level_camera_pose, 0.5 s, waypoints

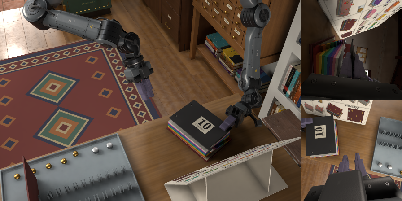R -27 851 814, 32 83 -45, -71 -10 -69, 19. L 274 1003 772, -70 -1 -72, 1 -100 1, 9. Base. Camera 1081, -1 73 68, 100 2 0
R493713453532583455429490431019 L569751443430499428501400501009 B500500500

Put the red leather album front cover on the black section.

R450713433532577444419492442019 L568751444430499428499400503000
